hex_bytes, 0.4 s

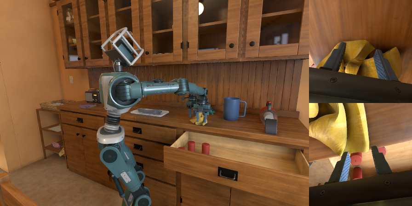R 331 376 1177, 0 100 0, 87 0 -50, 43. L 298 375 1327, 0 100 0, 71 0 70, 56. Base. Camera 599, -1 20 98, 100 3 0

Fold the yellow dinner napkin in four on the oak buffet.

81F80B8D280D8078129C57F77F58E37FF8007D67D4800800800
